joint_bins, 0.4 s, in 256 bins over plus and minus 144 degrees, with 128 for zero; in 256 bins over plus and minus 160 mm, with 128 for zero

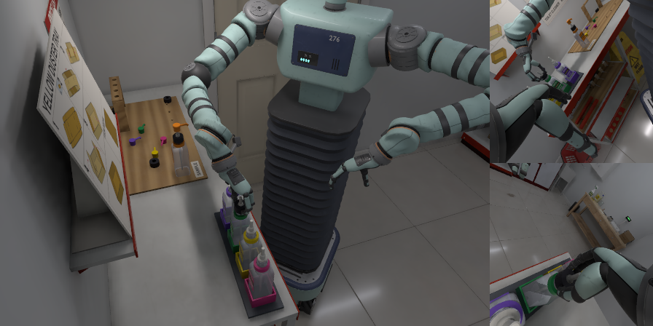R joints 63 29 -57 69 99 -66 -7, 547 -23 176, 0 -1 -100, 38 93 -1, 29, tips 12 19 104, 18 60 105, 4 60 105. L joints 65 85 -90 131 78 -30 14, 337 211 182, 0 0 -100, -50 87 0, 81, tips 13 10 103, 18 -89 104, 3 -90 105. Torso joints 402. Base. Camera 1122 280 879, -68 -35 -65, -47 89 1

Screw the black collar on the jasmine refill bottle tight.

128 129 122 140 100 122 186 44 128 127 128 128 128 128 128 128 128 128 128 128 128 128 128 128 255 128 128 128 128 128 128 128 128 128 128 128 128 128
